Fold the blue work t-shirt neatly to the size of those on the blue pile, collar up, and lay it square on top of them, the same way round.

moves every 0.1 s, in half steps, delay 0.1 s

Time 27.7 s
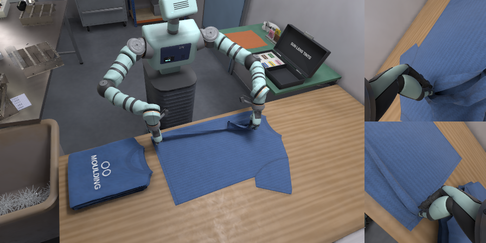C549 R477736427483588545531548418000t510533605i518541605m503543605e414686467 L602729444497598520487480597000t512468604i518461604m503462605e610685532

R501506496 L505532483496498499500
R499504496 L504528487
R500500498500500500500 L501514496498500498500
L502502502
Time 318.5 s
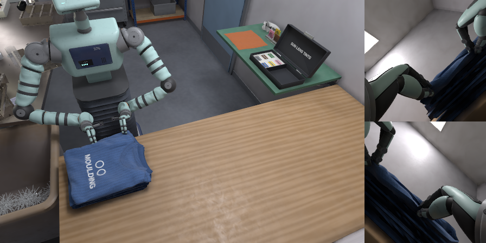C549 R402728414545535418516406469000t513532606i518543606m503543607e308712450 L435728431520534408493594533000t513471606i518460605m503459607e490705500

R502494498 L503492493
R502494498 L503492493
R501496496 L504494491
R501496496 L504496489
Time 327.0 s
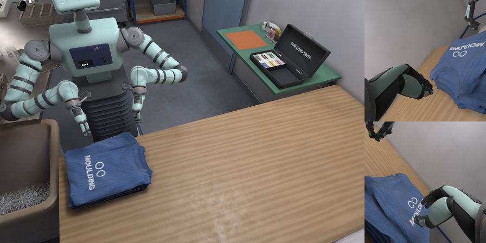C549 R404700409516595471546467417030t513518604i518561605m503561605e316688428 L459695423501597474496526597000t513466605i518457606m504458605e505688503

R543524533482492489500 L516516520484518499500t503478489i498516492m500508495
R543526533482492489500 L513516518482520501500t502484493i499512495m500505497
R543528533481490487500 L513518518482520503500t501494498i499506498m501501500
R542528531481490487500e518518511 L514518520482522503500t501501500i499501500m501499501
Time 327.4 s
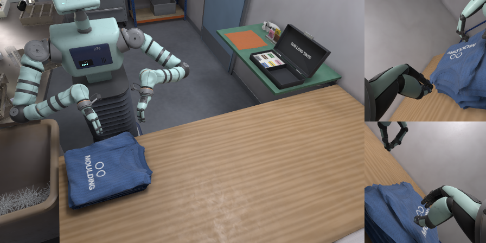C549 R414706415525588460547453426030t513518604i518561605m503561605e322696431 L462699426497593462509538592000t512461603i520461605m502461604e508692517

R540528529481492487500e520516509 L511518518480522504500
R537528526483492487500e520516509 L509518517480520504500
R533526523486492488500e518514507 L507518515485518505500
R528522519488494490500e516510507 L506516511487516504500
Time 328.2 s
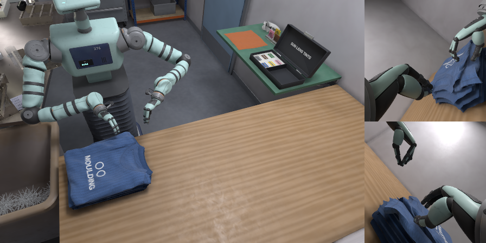C549 R429717424542574447546433442030t513518604i518561605m503561605e329703435 L466707431480581445529558576000t512464603i518459605m503460605e510692539

R511510496495498497500 L501506504494508501500
R511508492497498496500 L501506504496506501500
R508506490 L501504504496504501500
R508504490500498498500 L498504502496504503500t500500499
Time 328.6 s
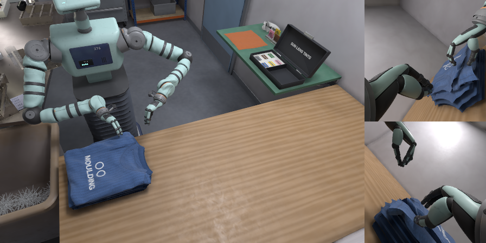C549 R432720422544572446546430445030t513518604i518561605m503561605e331703435 L467709432476578443531562572000t512464603i519458605m503460605e512688541

R506502491 L498502502496504503500
R503502491 L498500502
R501500496 Li500501500
hold
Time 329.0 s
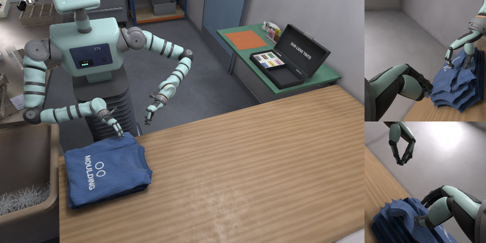C549 R434721420545571446546430445030t513518604i518561605m503561605e332702434 L467710432473577442532564570000t512465603i519459605m503460605e514685541

hold
R496496501
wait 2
L496498501
R496498501 L494498501
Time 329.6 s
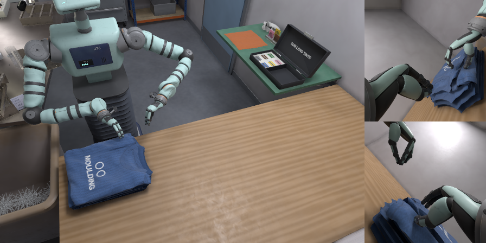C549 R434721420545571446546430445030t513518604i518561605m503561605e332702434 L467710432474577442532564570000t512465603i519459605m503460605e514685541

hold
R496496503
hold
hold
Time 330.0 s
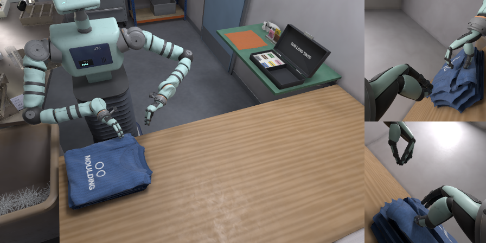C549 R434721420545571446546430445030t513518604i518561605m503561605e331702434 L467710432474577442532564570000t512465603i519459605m503460605e513686541

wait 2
R500498498498498498500t500502500i500498500m500498500
R503500495t500505500i500495500m500495500
R503500493i500495500
R503500493t500504500i500494500m500495500e505490493
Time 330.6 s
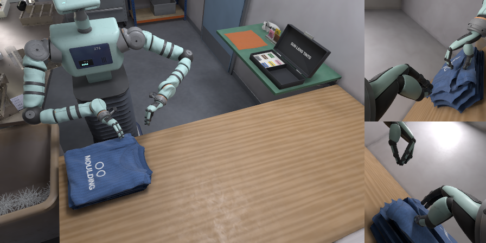C549 R434721419546570446546429446027t513519604i518559605m503559605e332702434 L467710432474577442532564570000t512465603i519459605m503460605e513686541

R501500496t500504500i500494500m500495500e505490493
R501500496i500494500m500495500e503496495
R501502496t500503500i500494500m500495500
R501502496t500504500i500494500m500495500
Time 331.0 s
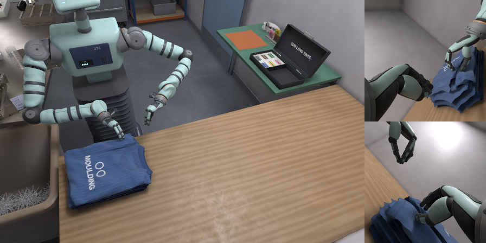C549 R435722418546570446546429446016t513524604i518552606m503553605e332701433 L467710432474577442532564570000t512465603i519459605m503460605e513686541

R501500496t500504500i500494500m500495500
R501500496t500504500i500494500m500495500
R502502498t500504500i500493499m500495500
R500502498t500504500i500493498m500494500
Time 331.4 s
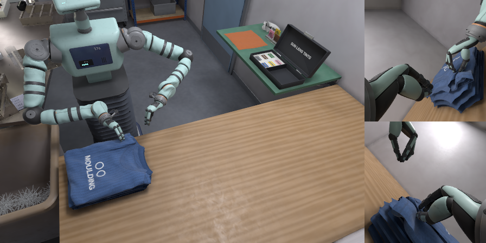C549 R436723417546570446546429446006t513528604i518546606m503547606e333701433 L467710432474577442532564570000t512465603i519459605m503460605e513686541

Rt500505500i500494498m500494500
R498498500t500506500m500494500
Rt500507499m500495499
Rt500507500m500496499
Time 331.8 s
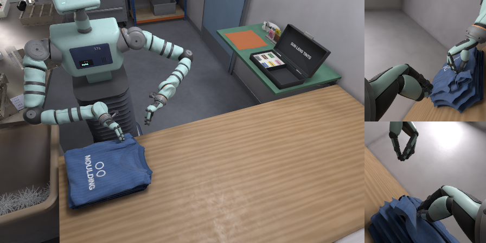C549 R436724416546570446546429446000t513531605i518540605m503542606e333701433 L467710432474577442532564570000t512465603i519459605m503460605e513686541

Rt500508499
Rt500509499
Rt501512496i499495498m501495497
R498498500t503526488i497486493m501490494
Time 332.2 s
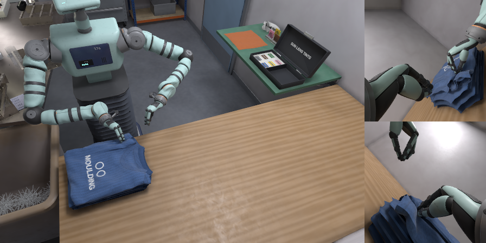C549 R436724416546570446546429446000t512533606i518541605m503541607e333701433 L467710432474577442532564570000t512465603i519459605m503460605e513686541

Rt505539478i496477486m502485491
Rt506539476i495474484m501487492
hold
Rt506535478i496477485
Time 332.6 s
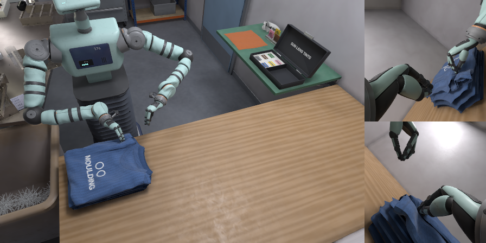C549 R436724416546570446546429446000t512541604i518539604m504538605e333701433 L467710432474577442532564570000t512465603i519459605m503460605e513686541

hold
hold
hold
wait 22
Rt506531479
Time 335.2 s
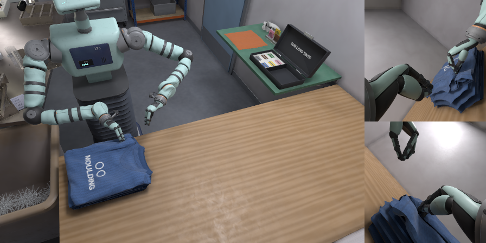C549 R436724416546570446546429446000t512544603i518539605m504535604e333701433 L467710432474577442532564570000t512465603i519459605m503460605e513686541

Rm501490493
Rm501494496
Rt507527481
Ri496479487
R498496500t506523484i497482489m500497497
R500492498503500504500t504504496i499497497m499509501
R499490496505500505500t502480503i500517503m498527506
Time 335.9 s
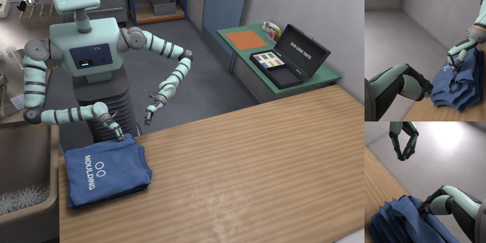C549 R436724416546571446546429446000t511548601i518537604m504532602e333701433 L467710432474577442532564570000t512465603i519459605m503460605e513686541

R501488496507500505500t502469504i501523502m499529505
R501488496509502506500t502470505i501525503m499526506
R501488494510502508500t501470506i501521502m499524507
R501488494512502510500t501468507i501521503 Lt500499500
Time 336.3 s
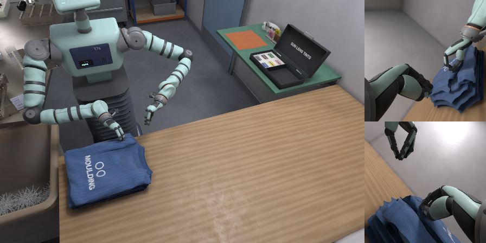C549 R437722415542576450549435442000t513540600i519550604m504543599e334699432 L467710432474577442532564570000t512465603i519459605m503460605e513686541

R501488492512502510500i499508500m500513502
R503488491514502512500i499503500
R503490493517502513500e516480487
R501494494517504513500e518478489
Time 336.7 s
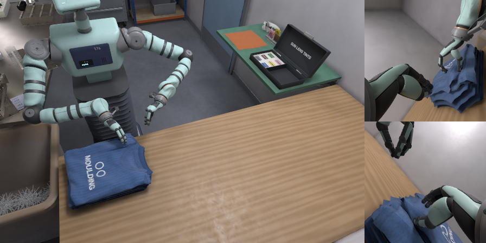C549 R438720413534584458553446435036t513515605i518564605m503563605e337696430 L467710432474577442532564570000t512465603i519459605m503460605e513686541

R502496489519504515500
R502496489521504517500
R500496490521506517500
R501496492521506515500
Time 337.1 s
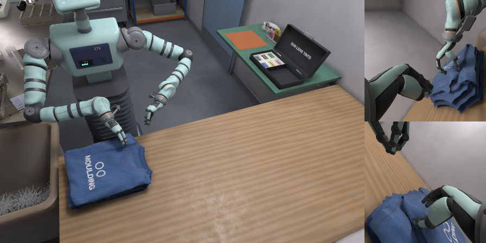C549 R438721411522593471556463426037t513514605i518564605m503564605e341692428 L467710432474577442532564570000t512465603i519459605m503460605e513686541

R501496494519504515500
R499500496517502513500
R498500498514502510500
R496502499512500508500
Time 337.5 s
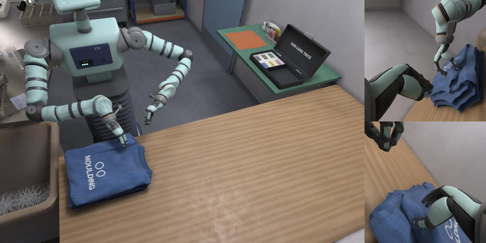C549 R438721410512598484557480420038t513514605i518564605m503564605e345689427 L467710432474577442532564570000t512465603i519459605m503460605e513686541

R496504499509500506500
R498506498507500505500 L496496501
R498508498505500503500
R498508500505500503500
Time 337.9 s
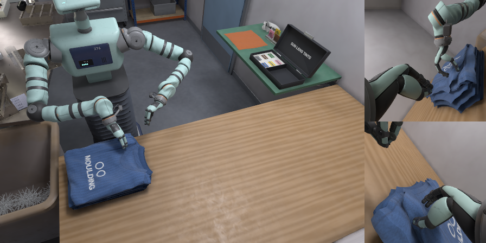C549 R438723410507599490558488419038t513514605i518564605m503564605e347688427 L467710432474577442532564570000t512465603i519459605m503460605e513686541

R496506501
R496504501502500502500
hold
hold
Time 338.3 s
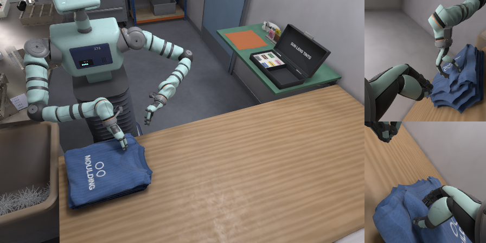C549 R438725410505600493558491419038t513514605i518564605m503564605e347688427 L467710432474577442532564570000t512465603i519459605m503460605e513686541

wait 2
Rt500506500i500495500m500495500
R496496503
Rt500506500i500495500m500495500
R496496503502500502500t500505500i500495500m500495500
R496496503t500505500i500495500m500495500
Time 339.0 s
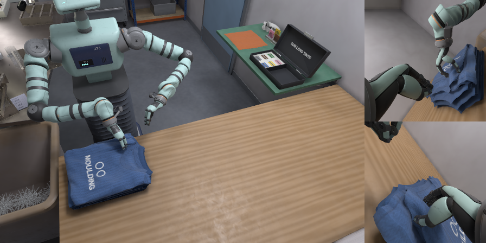C549 R438725410505600493558491419028t513519605i518560605m503559605e347688427 L467710432474577442532564570000t512465603i519459605m503460605e513686541

R497496505t499505500i500495500m500495500
Rt499505500i500495500m500495500
R496496503502502500500t500505500i500495500m500495500
R496496503t500505500i500495500m500495500
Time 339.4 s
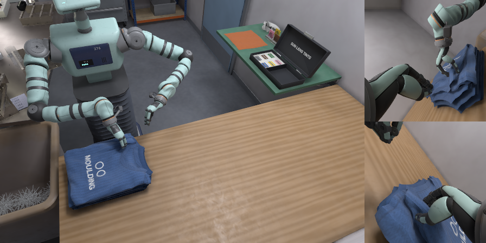C549 R438725411504600494558492419017t513524605i518554605m503554605e347688427 L467710432474577442532564570000t512465603i519459605m503460605e513686541

R496496503t500506500i500495500m500494500
R496496503500500502500t500506500i500494500m500494500
R496496503t500506500i500494500m500494500
R496496503t500507499i500493499m500493499
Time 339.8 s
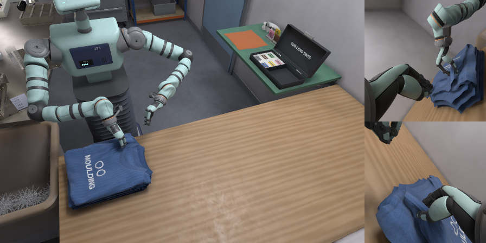C549 R437724411504600495558494418007t513529605i518549606m503548606e347688427 L467710432474577442532564570000t512465603i519459605m503460605e513686541

R497496505502500500500t500508499i500493499m500493499e499494496
Rt500505499i500492498m500492499
hold
Rt501515496i499492497m501494497
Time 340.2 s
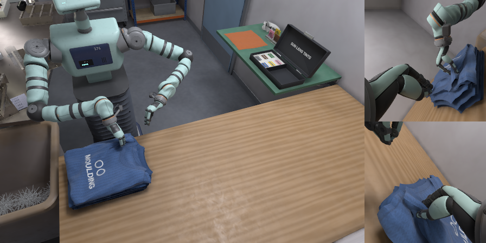C549 R437724411503600496558495418003t513529606i519545606m503545607e347687426 L467710432474577442532564570000t512465603i519459605m503460605e513686541

R496498501t503530488i497483493m502490494
Rt505542477i496476486m502486490
Rt506544473i496472484m501483489
Rt506544474
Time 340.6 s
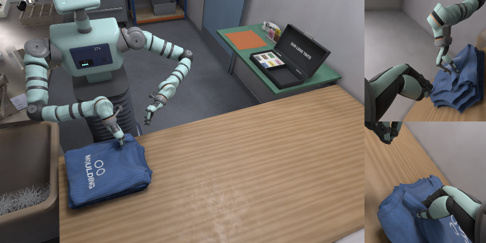C549 R437724411503600496558495418002t513530606i518543606m504544607e347687426 L467710432474577442532564570000t512465603i519459605m503460605e513686541

Rt506544474
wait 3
R498490500498500498500
R496486501
R496484501498500498500
R496480501495498497500
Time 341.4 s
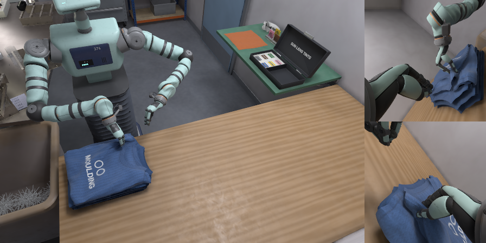C549 R437723411504600495558494418001t513530606i518544606m504544607e347687426 L467710432474577442532564570000t512465603i519459605m503460605e513686541

R496478501493498497500
R496478499495500497500
R495476497495500497500
R495474497495500497500
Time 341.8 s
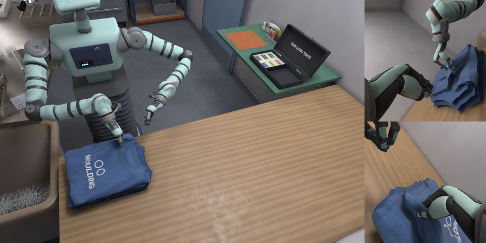C549 R437719411506599491558489419001t513530606i518544606m504544607e346686425 L467710432474577442532564570000t512465603i519459605m503460605e513686541

R495474497495500495500
R497474494495500495500
R496474491495500497500
R496474491495500497500
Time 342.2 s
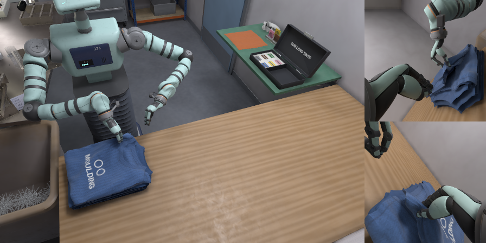C549 R436714409509599488557485420001t513530606i518544606m504544607e345684424 L467710432474577442532564570000t512465603i519459605m503460605e513686541

R496476491495500497500
R496478489
R496480489498500498500
R496480489496500499500
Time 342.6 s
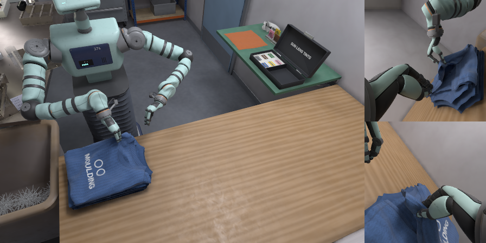C549 R436710407511598485557482420001t513530606i518544606m504544607e344682423 L467710432474577442532564570000t512465603i519459605m503460605e513686541

R498482490496500499500
R499486492498500498500
R497490496
hold
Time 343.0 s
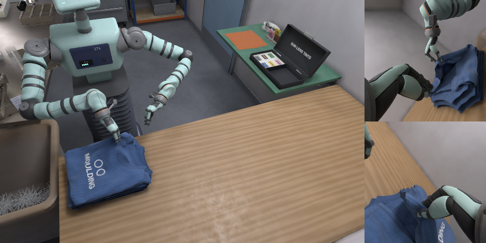C549 R436707404512598483557479421001t513530606i518544606m504544607e344681423 L467710432474577442532564570000t512465603i519459605m503460605e513686541

hold
R496498501
hold
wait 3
L492498499498502500500
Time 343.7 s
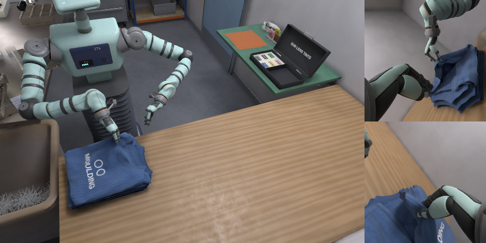C549 R436706404512598483557479420001t513530606i518544606m504544607e343681423 L467710432474577442532564570000t512465603i519459605m503460605e513686541

L487502494496504501500
L486504492
L486504492498502502500
L484506493496504503500
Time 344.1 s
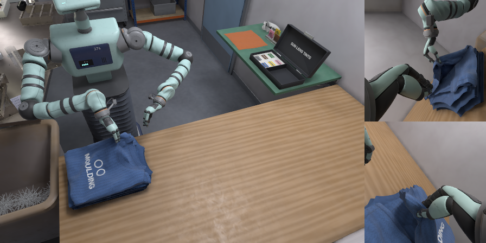C549 R436706404512598483557479420001t513530606i518544606m504544607e343681423 L465711430472576441533565568000t512465603i519459605m503460605e513687539

L482506491496504501500
L482506491496504501500
L482506489494504501500
L480508489496504503500
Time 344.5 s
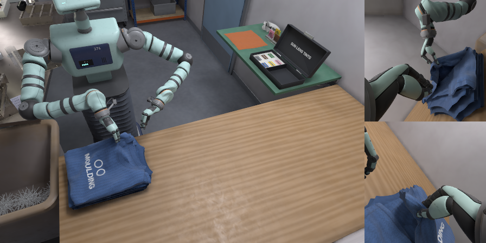C549 R436706404512598483557479420001t513530606i518544606m504544607e343681423 L461713428469573440534568565000t512465603i519459605m503460605e513688536

L480510489496504503500
L480510489496506503500
L480510489496506503500
L482510489496504501500
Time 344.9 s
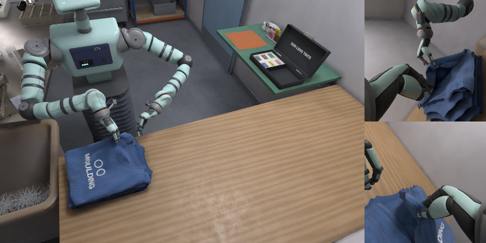C549 R436706404512598483557479420001t513530606i518544606m504544607e343681423 L457716425465571439535571561000t512465603i519459605m503460605e513688531

L479510487494504501500
L479512487494506503500
L480514489496506503500
L480514489496504503500
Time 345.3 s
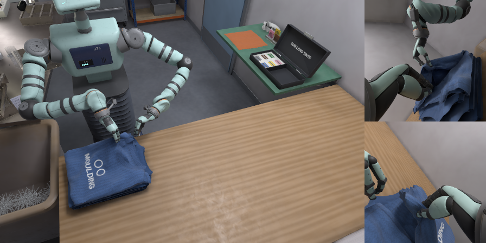C549 R436706404512598483557479420001t513530606i518544606m504544607e343681423 L453719422461568437536574557000t512465603i519459605m503460605e512687525

L479514487494504503500
L479516487496506503500
L482516489496506501500
L486514492
